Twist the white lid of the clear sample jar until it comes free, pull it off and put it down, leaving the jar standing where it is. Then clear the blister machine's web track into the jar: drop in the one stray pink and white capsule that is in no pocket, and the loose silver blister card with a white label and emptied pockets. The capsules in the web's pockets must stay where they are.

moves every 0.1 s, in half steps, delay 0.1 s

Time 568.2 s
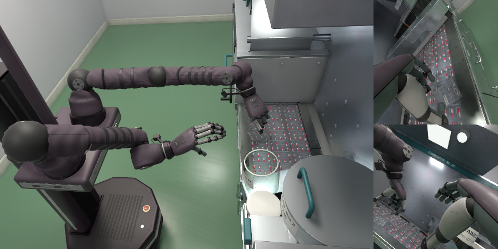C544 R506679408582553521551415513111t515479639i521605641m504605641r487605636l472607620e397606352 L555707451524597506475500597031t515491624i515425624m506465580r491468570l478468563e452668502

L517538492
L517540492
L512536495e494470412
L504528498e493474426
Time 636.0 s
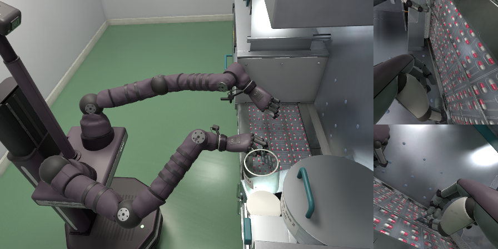C544 R553704414573568492567427487001t516534639i524549640m507550640r491536557l478535552e430711359 L578702470572567516478500598015t515480621i516435623m507465580r491468571l478468563e450689514

R500496500
hold
hold
hold
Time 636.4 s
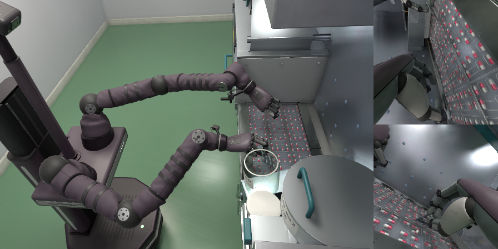C544 R554704414573568492567427487001t516534639i524549640m507550640r491536557l478535552e430710360 L578702470572567516478500598015t515480621i516435623m507465580r491468571l478468563e450689514

hold
R498492498t501513496i498494498e500500502 L498492500e501494494
R498480498e500486502 L498478500e501482494
R498462500e500470502 L496462500e501464494
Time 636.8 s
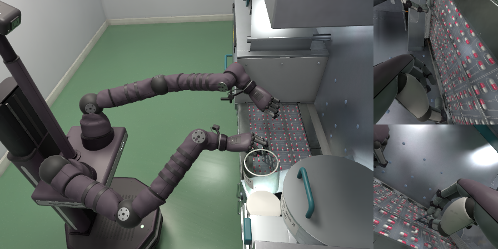C544 R554703414572568492567427488001t515534639i524550641m507551640r491536557l478535552e430710360 L578701470572567516478500598015t515480621i516435623m507465580r491468571l478468563e450687514

R496448500e502454502 L496448500e501452492
R496436500e502442502 L496436502e501442490
R498432500e502438502 L496434500e501440490
R498438500e502442502 L496440500e501444492
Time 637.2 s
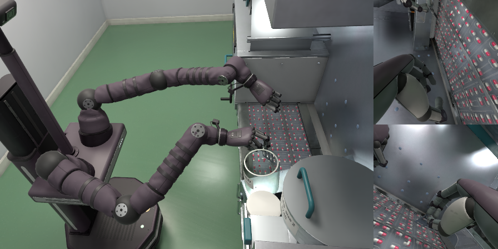C544 R554694414573568492567427488001t515534639i524550641m507551640r491536557l478535552e430703360 L578693470572567516478500598015t515480621i516435623m507465580r491468571l478468563e450681514

R498446500e502448502 L496448500e501450494
R498448500e500452502 L498448500e501450492
R498448500e500450502 L498448498e501448494
R498446500e500448502 L496444498e501446494
